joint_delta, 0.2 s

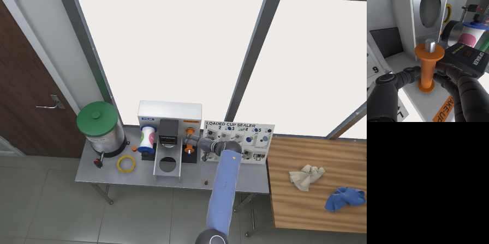R joints 61 59 -65 53 -58 35 5, 923 -629 245, 44 64 -63, -1 71 71, 28, tips 0 -27 177, 15 24 178, -15 23 178. Torso joints 924. Base. Camera 289 -586 1550, 50 1 -86, 5 -100 3

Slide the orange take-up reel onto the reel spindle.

R504506500502495503498508t500495500i500506500m500507500 B500500500
